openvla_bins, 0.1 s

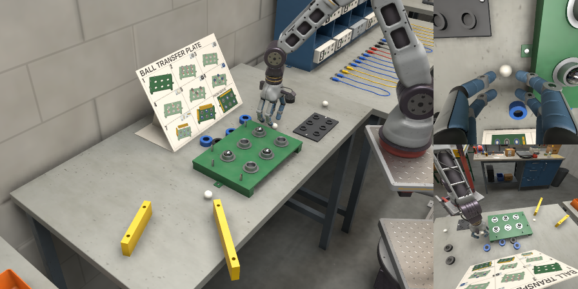R 198 -99 1599, 0 81 58, -63 45 -63, 33, tips 18 -24 147, 18 25 147, -18 24 147, -18 -25 146. Base. Camera 892, 1 -81 -58

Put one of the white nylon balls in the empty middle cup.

128 131 130 128 128 128 41 128 128 128 128 128 128 128 128 128 128 128 128 128 128 128
